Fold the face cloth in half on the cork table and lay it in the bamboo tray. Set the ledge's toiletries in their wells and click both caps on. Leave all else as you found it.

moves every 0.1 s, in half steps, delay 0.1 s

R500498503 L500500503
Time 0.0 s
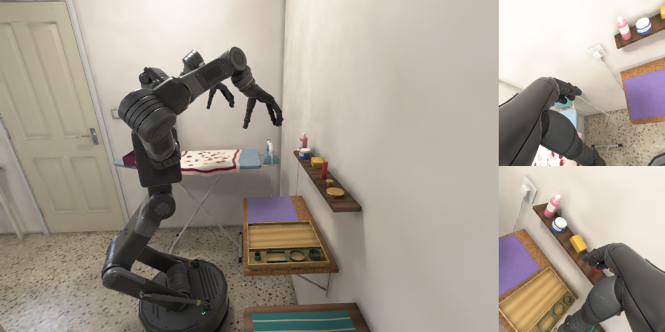C522 R509540446500600500592500538096t515488623i521606624m504606625r487607622l472604602e440521381 L464532523500600500408500461096t515512623i521394624m504394625r487393622l472396602e413501586

B501498495
B503494482
B506488466
B508482451
B509478442
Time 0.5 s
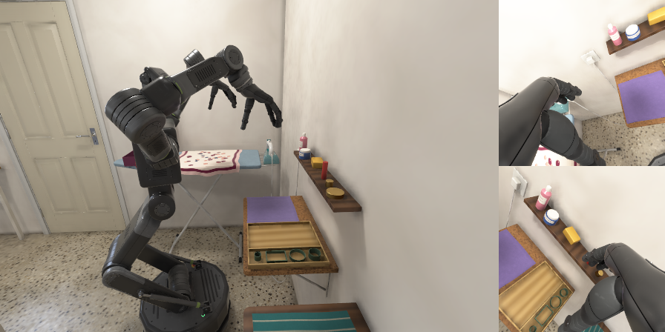C522 R507539436500600500595500532096t515488623i521606624m504606625r487607622l472604602e436521376 L468532516500600500405500468096t515512623i521394624m504394625r487393622l472396602e420501582

B510476435
L501498499 B510476436
B510477439
B508481449
B506486461
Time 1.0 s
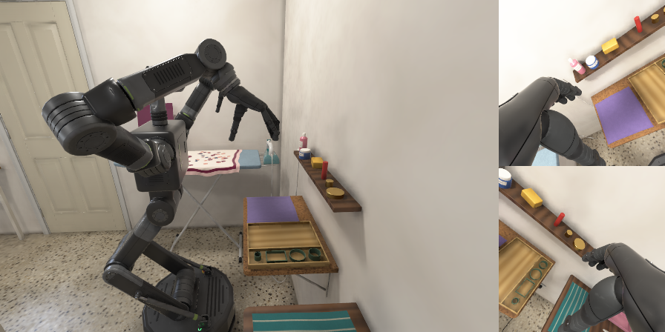C522 R500540399500600501600500509096t515488623i521606624m504606625r487607622l472604602e417521360 L481532486500600500400500491096t515512623i521394624m504394625r487393622l472396602e448501564

B503492478
hold
hold
hold
hold
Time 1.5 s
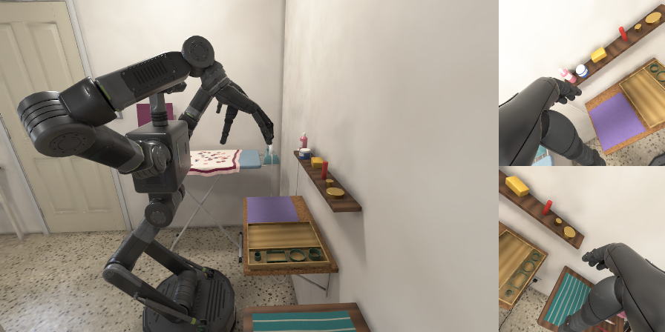C522 R496540392500600500600500503096t515488623i521606624m504606625r487607622l472604602e409521355 L482532481500600500400500497096t515512623i521394624m504394625r487393622l472396602e456501557

hold
hold
hold
hold
hold
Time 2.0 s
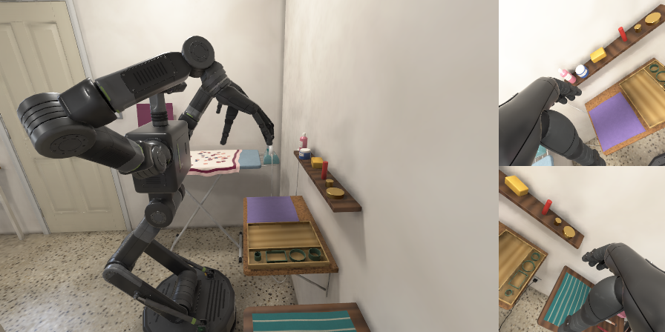C522 R497540391500600500600500503096t515488623i521606624m504606625r487607622l472604602e409521355 L482532480500600500400500497096t515512623i521394624m504394625r487393622l472396602e456501557

hold
hold
R503508500e503514497 L503508500e520520494
R504524501e507532496 L504526501e541550489
R506542503e511550494 L506542503e549570488
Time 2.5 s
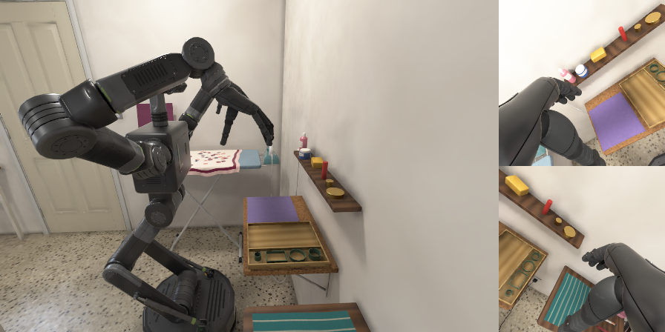C522 R496541392500600500600500503096t515488623i521606624m504606625r487607622l472604602e409522355 L482533480500600500400500497096t515512623i521394624m504394625r487393622l472396602e458503557

R504552504e511558491 L506550503e546574489
R503550503e510558493 L503550503e539568487
R500542503e510554495 L500546503e534562488
R497536503e510552495 L499538504e529558486
R497522503e508544500 L497524503e521548484
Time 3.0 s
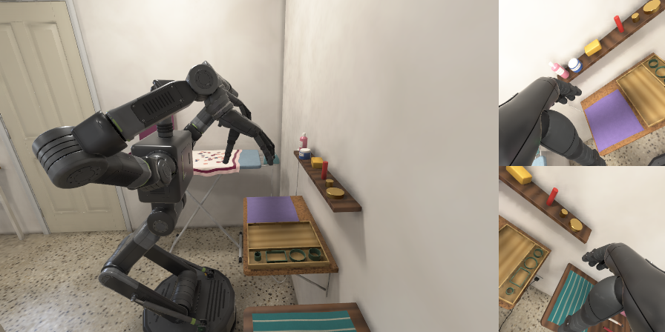C522 R497554392500600500600500503096t515488623i521606624m504606625r487607622l472604602e412537353 L483547480500600500400500497096t515512623i521394624m504394625r487393622l472396602e469521554

R497506503e504524501 L496508502e508524488
R497498503 Le503506494
L497496503
hold
hold
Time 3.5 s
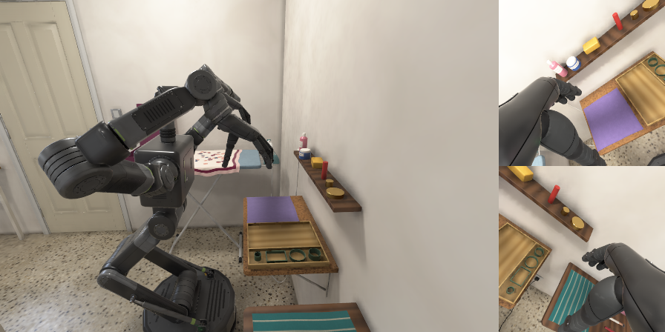C522 R496556392500600500600500503096t515488623i521606624m504606625r487607622l472604602e413542353 L482548480500600500400500497096t515512623i521394624m504394625r487393622l472396602e472527552

hold
Li499500500m500508500r500503501
Li497500500m500530494r500525500l501510505
Li495500500m501553474r501555484l504540505
Li495500500m502552453r502560458l507563484
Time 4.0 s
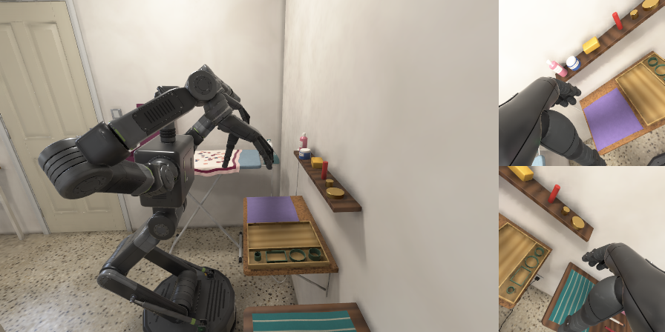C522 R497556392500600500600500503096t515488623i521606624m504606625r487607622l472604602e413542353 L482549480500600500400500497093t515512623i519394624m504413623r487408623l472401605e472528552

Lm502532456r502540445l506553458
Lr501514460l502526457
Lr501502483l501504471
Lr501500496
hold
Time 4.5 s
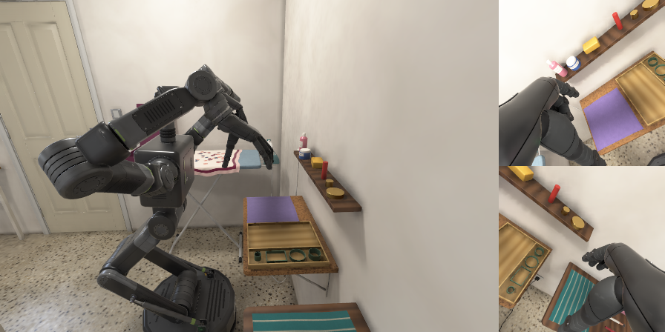C522 R497556392500600500600500503096t515488623i521606624m504606625r487607622l472604602e413542353 L482549480500600500400500497071t515512623i515395624m506457575r490460567l478462563e472528552

hold
Ll500499499
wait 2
Ri499500500m500495500r500499500
Ri497500500m500471496r500482501l500495503
Ri495500500m501446477r501452490l503467506
Ri495500500m502446460r502437461l507440489
Rm502467455r502454449l507441460
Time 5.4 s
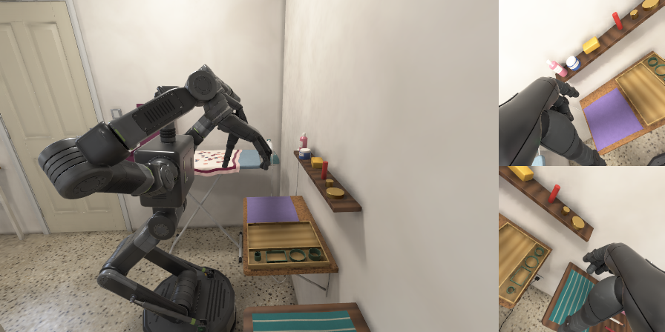C522 R497556392500600500600500503088t515488623i518605624m504577621r488586622l472596607e413542353 L482549480500600500400500497071t515512623i515395624m506457575r490460566l479461560e472528552

Rm501489470r502480458l502468454
Rm500499488r501497482l501494468
Rm500499496l501501491
Rr500501495l501500496
Rr500501496
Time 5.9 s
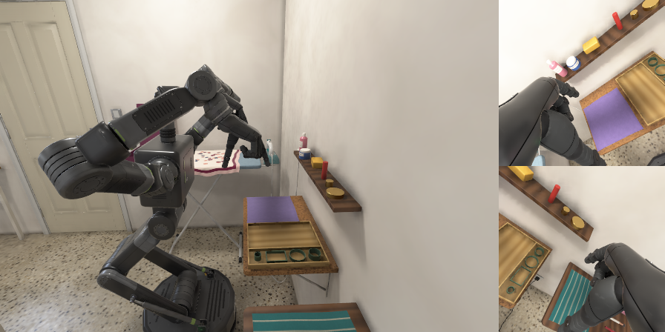C522 R497556392500600500600500503072t515488623i515605624m506544576r490539570l478539562e413542353 L482549480500600500400500497071t515512623i515395624m506457575r490460566l479461560e472528552

Rr500500498
Rr500500499
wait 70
L499502501497500503500
L497510497492498509500e500504506
L496518493486496515500e500504511
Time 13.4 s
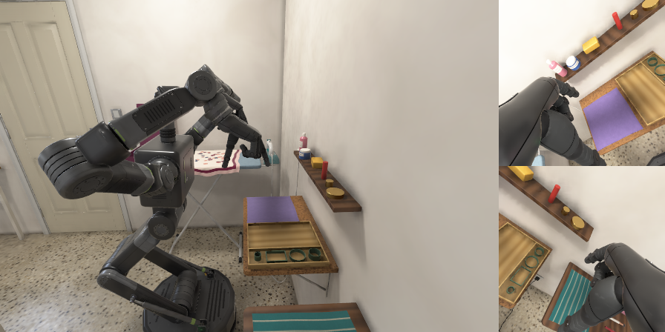C522 R497556392500600500600500503072t515488623i515605624m506543575r490540566l479539560e413542353 L482549480499600499400499497071t515512623i515395624m506457575r490460566l479461560e472528552

L493522490481494520500e502508516
L490528488475490526500e503510520
L485534483470486535500e504514528
L478532479466480542500e504516531
L474530475461474551500e505520532
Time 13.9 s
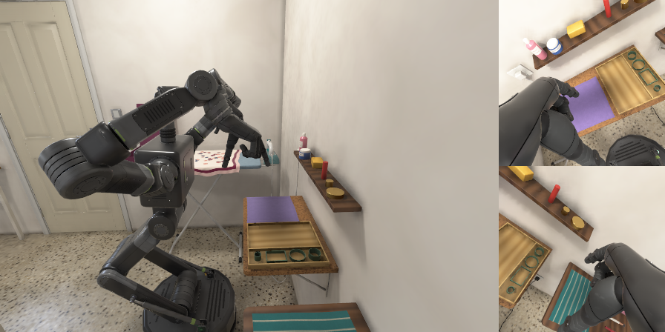C522 R497556392500600500600500503072t515488623i515605624m506543575r490540566l479539560e413542353 L479556475479596479403477491071t515512623i515395624m506457575r490460566l479461560e473530557

L472524474458468559500e504524539
L472514474456462568500e501526542
L474502473456454576500e501530545
L481490474456444588500e499532548
L495476476458438598500e496536551
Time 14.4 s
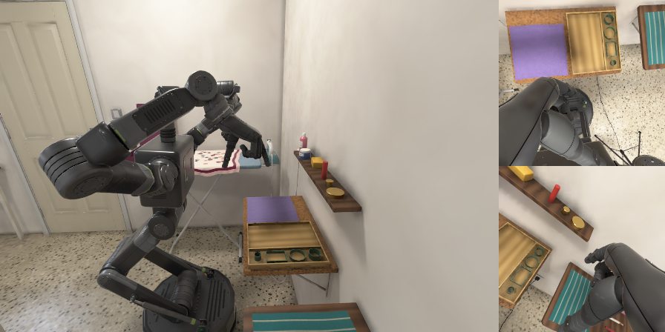C522 R497557392500600500600500503072t515488623i515605624m506543575r490540566l479539560e413542353 L470560466448556436437424484071t515512623i515395624m506457575r490460566l479461560e473537568

L516466480460432607500e495540553
L541460489464428614500e492540553
L566460499466424621500e488540554
L591470514467422628500e485544554
L614488530469422635500e482544552
